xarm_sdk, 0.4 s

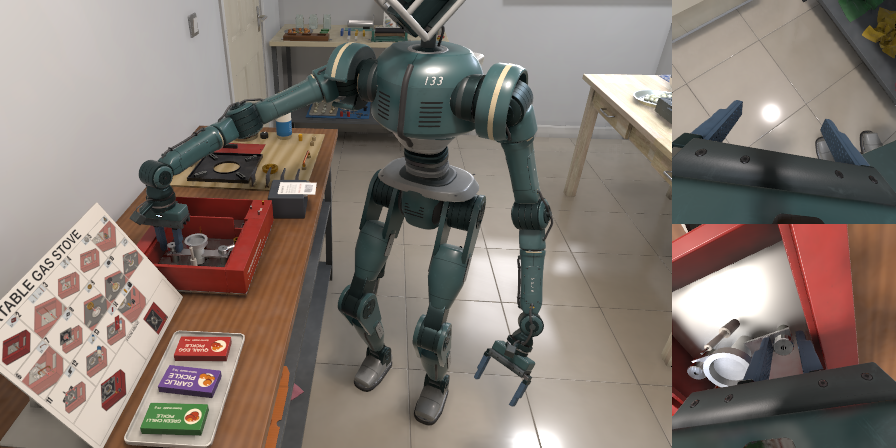R 577 -440 862, 0 0 -100, 35 -94 0, 33. L 224 370 469, 51 -17 -84, -35 -94 -2, 110. Base. Camera 1271 522 1618, -71 -46 -53, -54 84 -1
right.set_servo_cartesian([577.4, -439.8, 861.5, -179.9, 0.0, 20.2])
right.set_gripper_position(257)
left.set_servo_cartesian([223.7, 370.0, 468.8, -178.5, -32.4, -21.0])
left.set_gripper_position(850)
base.move(0.0, 0.0, 0.0)

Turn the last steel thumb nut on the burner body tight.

right.set_servo_cartesian([577.4, -439.7, 862.2, -180.3, -0.1, 53.4])
left.set_servo_cartesian([223.6, 370.1, 468.8, -178.5, -32.3, -21.0])
base.move(-0.2, -0.1, 0.0)
